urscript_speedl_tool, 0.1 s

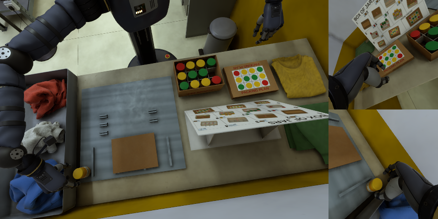R -405 633 -87, 2 100 -2, 61 -3 -79, 43, tips 15 7 125, 15 86 126, 7 44 74, -10 40 66, -22 39 59. L 383 580 495, 0 100 0, -16 0 99, 13, tips 15 -27 124, 15 -66 125, 7 -44 74, -10 -40 66, -22 -39 59. Base. Camera 733, -5 96 28, 100 6 0

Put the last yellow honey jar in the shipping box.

speedl(in_tool([0.000, -0.001, 0.076, 0.00, 0.00, 0.00]), a=5) # right
rq_move(169) # right
set_thumb([0.000, 0.055, 0.000]) # right
set_index([0.000, -0.061, 0.000]) # right
set_middle([0.000, 0.000, 0.000]) # right
set_ring([0.000, 0.000, 0.000]) # right
set_little([0.000, 0.000, 0.000]) # right
speedl(in_tool([0.000, 0.000, 0.000, 0.00, 0.00, 0.00]), a=5) # left
rq_move(221) # left
set_thumb([0.000, 0.000, 0.000]) # left
set_index([0.000, 0.000, 0.000]) # left
set_middle([0.000, 0.000, 0.000]) # left
set_ring([0.000, 0.000, 0.000]) # left
set_little([0.000, 0.000, 0.000]) # left
set_base([0.000, 0.000, 0.00])
